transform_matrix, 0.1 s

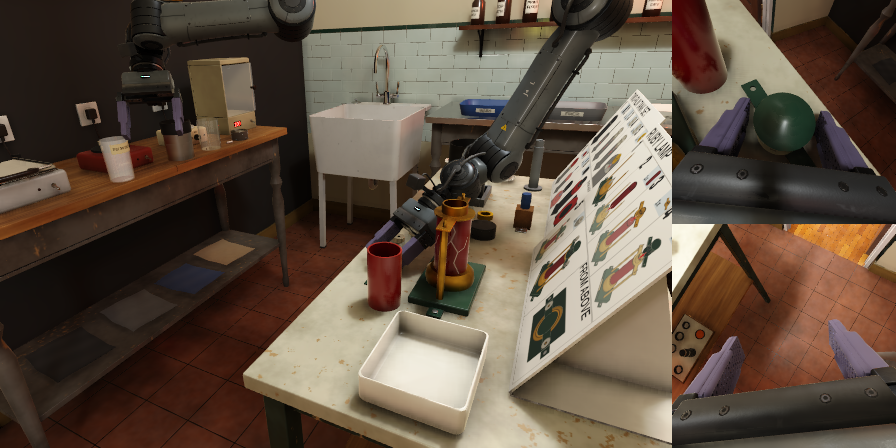R 455 -474 250, 44 37 -82, 64 -77 0, 94. L 386 13 25, 62 -52 -59, -64 -77 0, 72. Base. Camera 1062 279 415, -80 -44 -40, -46 89 -4
right matrix: 0.631 0.640 0.438 0.455 0.525 -0.768 0.365 -0.474 0.571 0.000 -0.821 0.250; gripper: 0.094
left matrix: 0.452 -0.642 0.619 0.386 -0.378 -0.766 -0.519 0.013 0.808 0.001 -0.589 0.025; gripper: 0.072
base: 0.000 0.000 0.000

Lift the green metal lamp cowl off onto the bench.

right matrix: 0.631 0.640 0.438 0.455 0.525 -0.768 0.365 -0.474 0.571 0.000 -0.821 0.251
left matrix: 0.451 -0.642 0.620 0.386 -0.377 -0.767 -0.520 0.013 0.809 0.001 -0.588 0.025; gripper: 0.077
